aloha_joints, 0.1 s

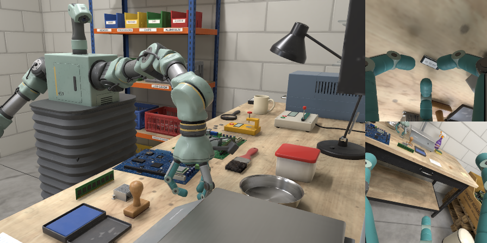R joints 32 25 8 124 -106 98 -141, 429 -119 202, 19 98 -7, 98 -20 -1, 142, tips 0 -82 147, 71 41 147, -71 41 147. L joints -53 118 -3 39 -55 80 -9, 387 770 26, 5 8 -100, 50 86 10, 34, tips 0 25 133, 22 -13 133, -21 -12 133. Torso joints 315. Camera 974 1078 383, -83 -49 -25, -51 86 1
[-0.920, 2.067, -0.051, 0.679, -0.953, 1.389, -0.162, 0.24, 0.000, 0.025, 0.133, 0.022, -0.013, 0.133, -0.021, -0.012, 0.133, 0.566, 0.443, 0.135, 2.156, -1.858, 1.706, -2.469, 1.00, 0.000, -0.082, 0.147, 0.071, 0.041, 0.147, -0.071, 0.041, 0.147, 0.315]

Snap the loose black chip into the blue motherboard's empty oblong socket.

[-0.998, 2.061, -0.008, 0.648, -0.923, 1.374, -0.172, 0.24, 0.000, 0.025, 0.133, 0.022, -0.013, 0.133, -0.022, -0.013, 0.133, 0.565, 0.443, 0.134, 2.156, -1.859, 1.706, -2.469, 1.00, 0.000, -0.082, 0.147, 0.071, 0.041, 0.147, -0.071, 0.041, 0.147, 0.315]
